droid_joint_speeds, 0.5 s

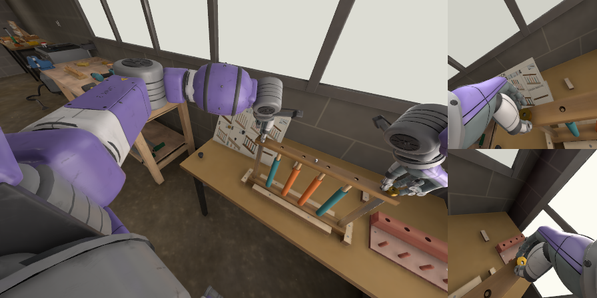R joints 115 28 -118 91 71 -90 125, 534 -188 308, 0 0 -100, 47 -88 0, 17, tips 16 31 124, 24 60 125, 6 66 125, -10 43 56. L joints 101 46 -96 104 52 -77 83, 533 192 307, 0 0 -100, -94 -33 1, 34, tips 15 -22 125, 23 -71 126, 6 -70 125, -10 -41 65. Torso joints 525. Base. Head 37 44. Camera 87 50 665, 58 43 -70, 60 -80 0

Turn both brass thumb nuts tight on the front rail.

[-0.01, -0.01, 0.00, -0.01, 0.00, 0.00, 0.00, 0.97, 0.000, 0.000, 0.000, 0.000, 0.000, 0.000, 0.000, 0.000, 0.000, 0.000, 0.000, 0.000, -0.04, -0.31, 0.04, -0.28, 0.10, -0.58, 0.76, 0.66, -0.001, -0.002, -0.002, 0.000, 0.000, 0.000, 0.000, 0.000, 0.000, 0.000, 0.000, 0.000, 0.002, 0.000, 0.000, 0.000, 0.00, 0.00]
